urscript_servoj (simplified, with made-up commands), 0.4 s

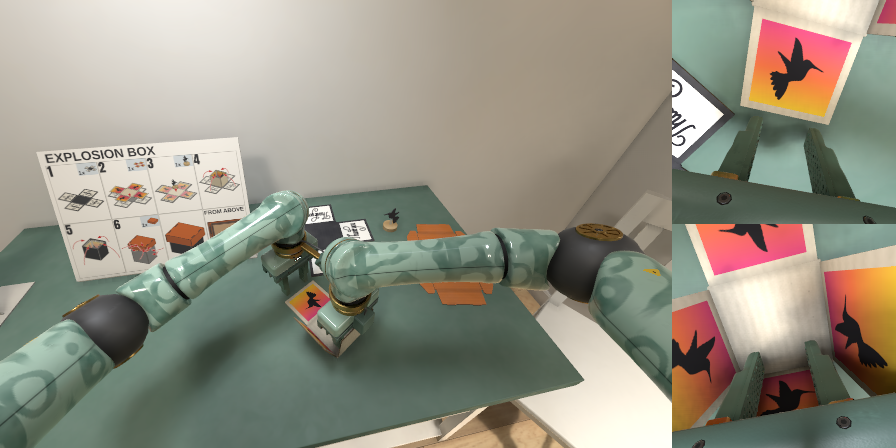R joints 85 17 -99 100 102 -95 70, 425 -26 814, 1 0 -100, 70 -71 0, 40. L joints 64 15 -59 79 95 -126 -39, 541 91 823, 2 2 -100, -71 71 0, 41. Torso joints 283. Base. Camera 172 -1 1326, 75 -1 -66, -1 -100 0
right: servoj([1.4867, 0.2976, -1.7270, 1.7538, 1.7839, -1.6652, 1.2247])
right: rq_move(163)
left: servoj([1.1232, 0.2536, -1.0325, 1.3824, 1.6553, -2.1997, -0.6861])
left: rq_move(161)
set_torso([0.283])
set_base([0.000, 0.000, 0.0000])

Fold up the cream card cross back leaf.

right: servoj([1.4677, 0.2946, -1.7314, 1.7385, 1.7609, -1.6517, 1.2129])
left: servoj([1.0784, 0.2522, -1.0078, 1.3905, 1.5683, -2.1646, -0.6555])
set_torso([0.282])
set_base([0.000, 0.000, 0.0005])
